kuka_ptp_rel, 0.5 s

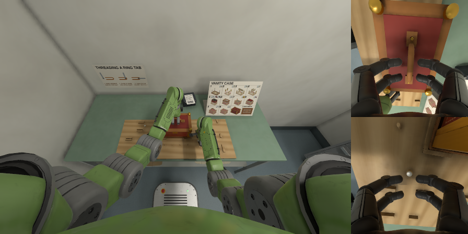R joints -4 -1 13 82 137 114 135, 460 -193 36, 2 -9 -100, 98 19 0, 24, tips 19 -20 131, 18 20 131, -18 20 131, -18 -20 130. L joints -22 29 8 67 132 133 -25, 561 1 162, -1 -1 -100, 100 4 -1, 28, tips 18 22 130, 18 -22 130, -18 -22 130, -18 22 130. Torso joints 842. Base. Head 0 56. Camera 105 -1 877, 56 0 -83, 0 -100 0

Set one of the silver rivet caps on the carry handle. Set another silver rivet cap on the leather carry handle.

L: PTP_REL {A1 10.07, A2 -6.27, A3 1.97, A4 11.22, A5 3.35, A6 2.66, A7 17.52}
L: GRIP(23.2)
L: SET_thumb({thumb_x 0.0, thumb_y -2.9, thumb_z -1.0})
L: SET_index({index_x 0.0, index_y 3.4, index_z -0.8})
L: SET_middle({middle_x 0.0, middle_y 3.1, middle_z -0.8})
L: SET_ring({ring_x 0.0, ring_y -3.6, ring_z -0.8})
